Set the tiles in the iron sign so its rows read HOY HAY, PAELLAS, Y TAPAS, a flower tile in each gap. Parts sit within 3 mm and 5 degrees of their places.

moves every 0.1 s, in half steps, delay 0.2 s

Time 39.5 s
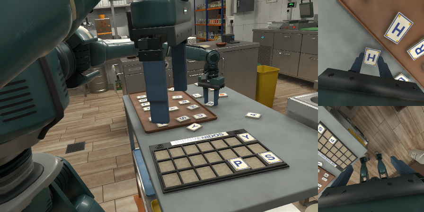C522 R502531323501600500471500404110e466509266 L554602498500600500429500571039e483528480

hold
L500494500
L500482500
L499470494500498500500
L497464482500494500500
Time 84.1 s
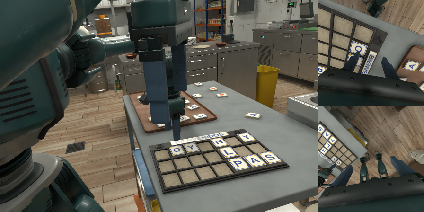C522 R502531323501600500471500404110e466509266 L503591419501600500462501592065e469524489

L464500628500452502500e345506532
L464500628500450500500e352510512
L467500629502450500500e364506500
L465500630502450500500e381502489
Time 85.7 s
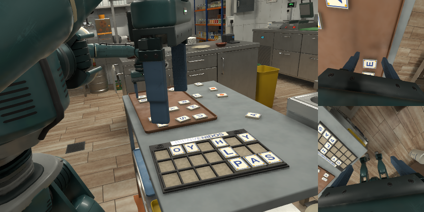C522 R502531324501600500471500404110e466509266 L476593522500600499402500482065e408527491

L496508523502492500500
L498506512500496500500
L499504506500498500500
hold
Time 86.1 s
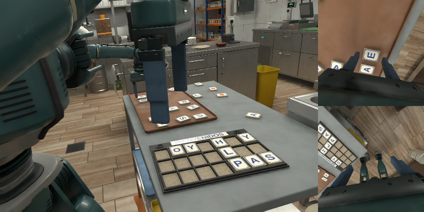C522 R502531323501600500471500404110e466509266 L474595529501600500404500473065e409528492

hold
hold
hold
L498510500500500502500
L494522501
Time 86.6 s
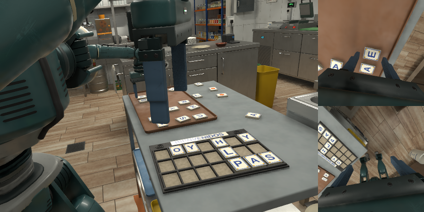C522 R502531323501600500471500404110e466509266 L474595529500600500404500472065e409528492

L496524501
L498520500
L500514500
L500510500
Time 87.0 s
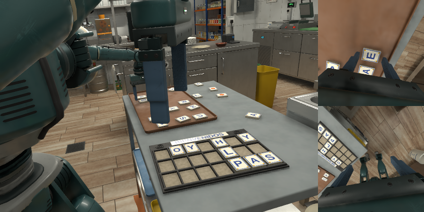C522 R502531323501600500471500404110e466509266 L473599529500600500404500472065e410529492

hold
hold
hold
L500500500502500500460
L500500500502500500460
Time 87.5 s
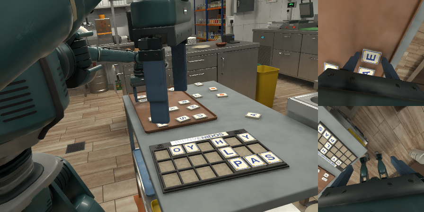C522 R502531323501600500471500404110e466509266 L473601529500600500404500472065e410529492

L500500500500500500460
L500500500500500500460
L500500500500500500490
L500500500500500500490
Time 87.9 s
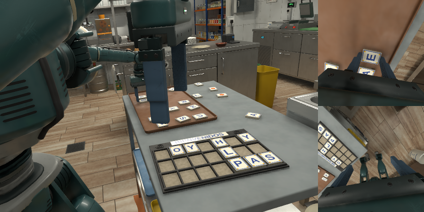C522 R502531323501600500471500404110e466509266 L473601529500600500404500472051e410529492

L500494500500500500490
L500482500
L501474496500498500500
L506470485498494500500
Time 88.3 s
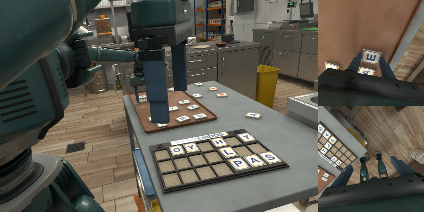C522 R502531324501600499471500404110e466509266 L473599529500600501404500472051e410528492

L512470465498490500500e496498499
L519476446500484500500e489500496
L526484425500478500500e489498496
L533492405500472500500e496498499
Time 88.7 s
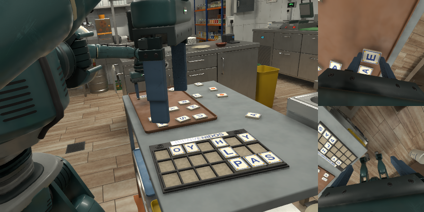C522 R502531324501600499471500404110e466509266 L476593523500600500406500465051e408527492

L540496390500466500500e507500503
L542500377498464500500e517500507
L545500371498462500500e530504511
L545502371498460500500e545506515
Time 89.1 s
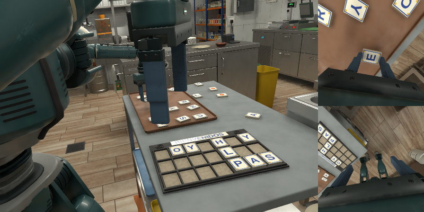C522 R502531323501600499471500404110e466510266 L483592500500600501417500445051e409527492

L547502370498460500500e560502518
L545502371500460500500e576504518
L545500369500460500500e590502517
L545500371498460498500e607496511
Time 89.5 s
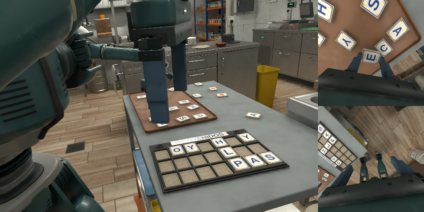C522 R502531324501600499471500404110e466509266 L492592473500600501436500423051e421528495

L545502371498460498500e620492504
L545500371500460500500e637486493
L545502371500462500500e646484478
L547502370500460500500
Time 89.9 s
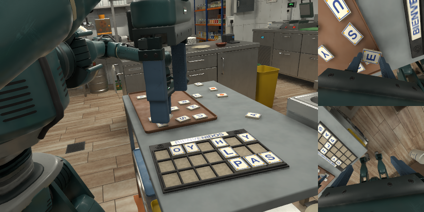C522 R502531324501600499471500404110e466509266 L501592446500600501460501408051e447526496

L545502371498460500500
L545500371498460498500
L544500377500462498500
L540504388500464500500
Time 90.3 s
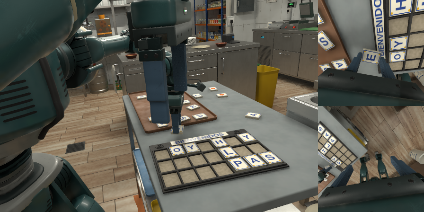C522 R502531324501600499471500404110e466509266 L511592419500600501487501401051e478522484

L536506401498470500500
L529510418498476498500
L522510438500480498500e545496444
L517510457500486500500
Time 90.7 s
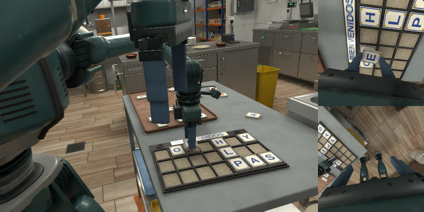C522 R502531323501600499471500404110e466509266 L518593397500600501509501400051e497521467

L512508472500490500500
L507506483
L505504491500498498500
hold
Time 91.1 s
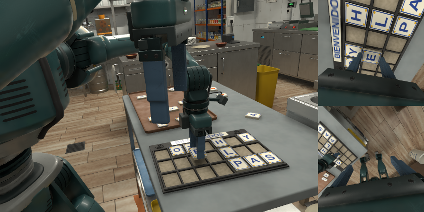C522 R502531324501600499471500404110e466509266 L520595390500600501517501401051e502521460

hold
hold
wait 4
L496504501500498500500
L494508499
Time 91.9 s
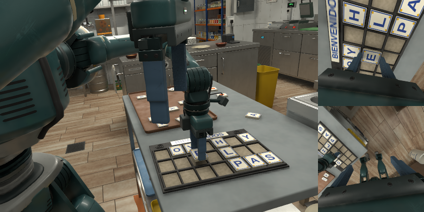C522 R502531323501600500471500404110e466509266 L521596390501600501517501401051e502521460

L496510499
L500510498
L500510500
L500510500
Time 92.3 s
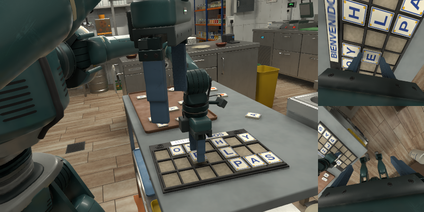C522 R502531323501600500471500404110e466509266 L520597390501600501518501402051e502522460

hold
L500504500
hold
hold
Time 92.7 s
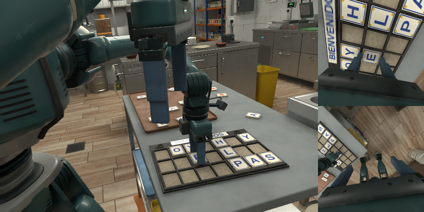C522 R502531323501600500471500404110e466509266 L520599390501600501518501402051e502523459

hold
L500500500498500500514
hold
L500500500500500500500
hold
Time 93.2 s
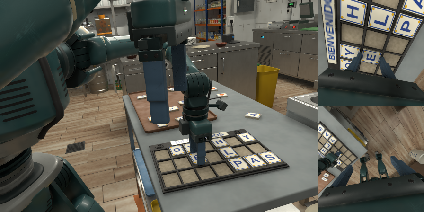C522 R502531323501600500471500404110e466509266 L520599390501600500518500402060e502523460

L500494500
L500484500
L499476506500502500500
L494474515500504500500
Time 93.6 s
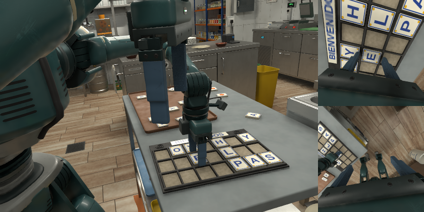C522 R502531323501600500471500404110e466509266 L520597390501600500518500402065e502522460

L488476535500508500500
L481478554500514500500
L476484575500522500500
L469492594500528502500
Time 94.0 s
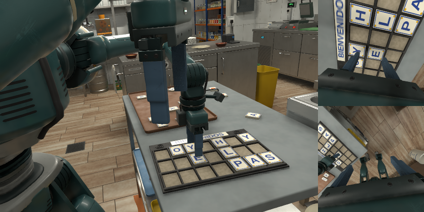C522 R502531323501600500471500404110e466509266 L518592397501600500512500401065e497520467

L462496612500532502500
L458498623500534500500
L457500629500536500500
L455500629500538500500
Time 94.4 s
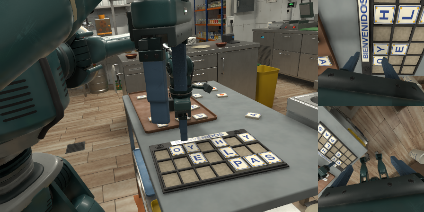C522 R502531323501600500471500404110e466509266 L510591419501600500490500401065e477522485

L457500629500538500500e347524546
L457500631500536502500e347526532
L457500629500536502500
L457500631502536500500
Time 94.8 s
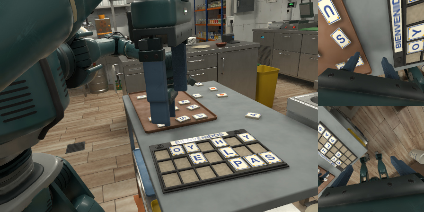C522 R502531323501600500471500404110e466510266 L501591447501600499463500407065e445527496

L457500631502538500500e385506491
L457500631500538502500e404504486
L457500633500538502500e420502483
L457500633502538500500e436500482
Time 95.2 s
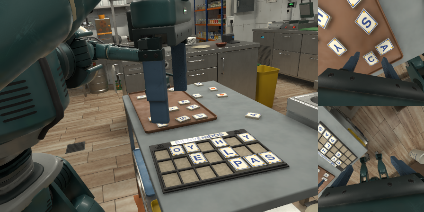C522 R502531323501600500471500404110e466509266 L492591474500600499440499420065e420529495

L457500631502536500500e453496486
L457500631502536500500e464496488
L457500633502538500500e481496493
L457498631502538500500e493500497
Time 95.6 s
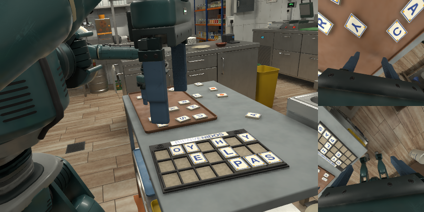C522 R502531323501600500471500404110e466510266 L483592502500600499421499438065e409528492

L458500627502536500500
L463502616502534500500
L468508601502530502500
L475512581502524502500
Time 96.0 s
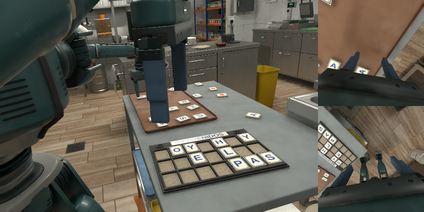C522 R502531323501600500471500404110e466509266 L474592528500600499408500461065e409528492

L482514564502518500500
L488514549502514500500
L493512532502510500500
L497508517
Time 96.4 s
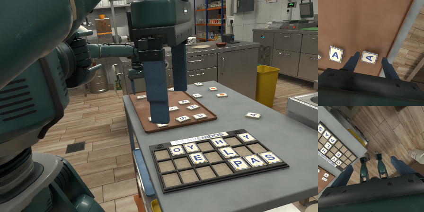C522 R502531323501600500471500404110e466509266 L470594542500600499403500474065e414528493

L499504508500502500500
hold
L502502500
hold
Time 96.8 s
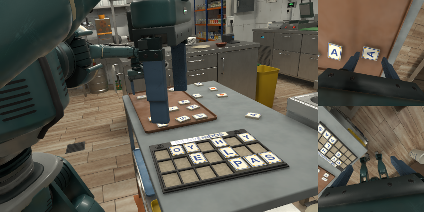C522 R502531323501600500471500404110e466509266 L469596544500600499403500477065e415529494

hold
hold
L500512500
L502522500502502500500
L502524502
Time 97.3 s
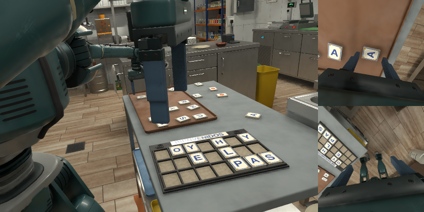C522 R502531323501600500471500404110e466509266 L469596544500600500403500477065e415529494

L502520500
L500514500
L500510500
hold
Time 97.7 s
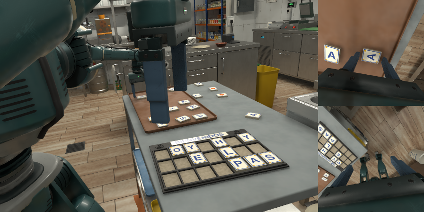C522 R502531323501600500471500404110e466509266 L470601544500600500403500478065e416530494

L500502500
hold
hold
L500500500500500500460
L500500500500500500460
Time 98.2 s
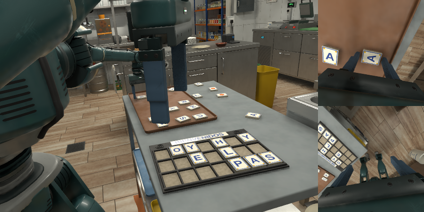C522 R502531323501600500471500404110e466509266 L470602544500600500403500478065e416531494

L500500500500500500460
L500500500500500500460
L500500500500500500490
L500500500500500500490
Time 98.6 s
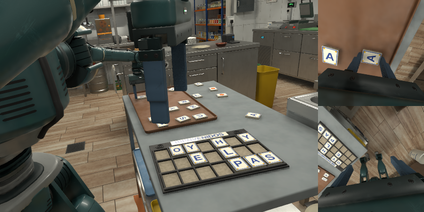C522 R502531323501600500471500404110e466509266 L470602544500600500403500478051e416531494

L500492500500500500490
L500480500
L503472495500498500500
L510468486500494500500e491498497
L519468470500490500500e489496498
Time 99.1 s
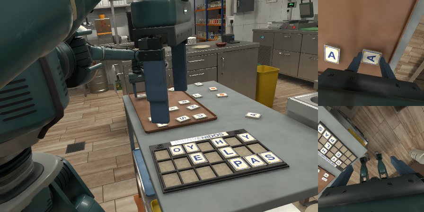C522 R502531323501600500471500404110e466509266 L470597544500600500403500476051e415529494

L529472453500484500500
L540482435500478500500
L551490418498474500500
L563496404498470500500
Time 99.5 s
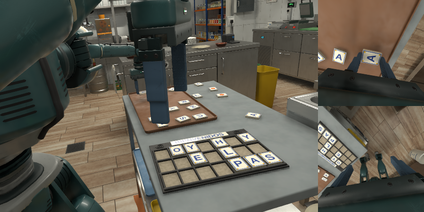C522 R502531323501600499471500404110e466509266 L476593535500600501406500466051e413528493

L569500393498466500500e519506505
L570502387500462500500
L570502387500462498500
L570502387498462498500
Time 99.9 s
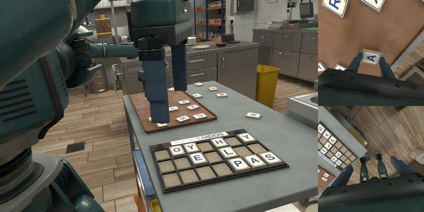C522 R502531324501600499471500404110e466509266 L491592510500600501419500442051e417528494

L573502389498462498500
L571502389500462500500e573498510
L569502389500464500500e582500507
L570500387500462500500e593500501
